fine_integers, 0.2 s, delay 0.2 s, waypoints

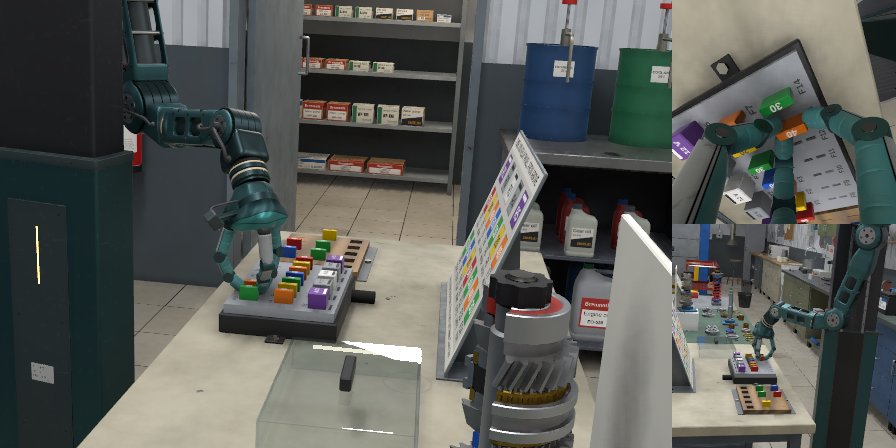R -137 -385 64, 2 -8 -100, 72 69 -4, 17, tips 0 -11 152, 24 14 151, -10 6 152. Base. Camera -1278 -896 480, 92 31 -25, 33 -94 5
-13726,-38482,6362,12153,28419,-988,1675,0,-1076,15167,2445,1411,15057,-956,552,15200,0,0,0

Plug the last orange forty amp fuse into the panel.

-13748,-38440,6361,12152,28424,-978,702,0,-1012,15001,3189,1837,15105,-672,61,14925,85,5,6
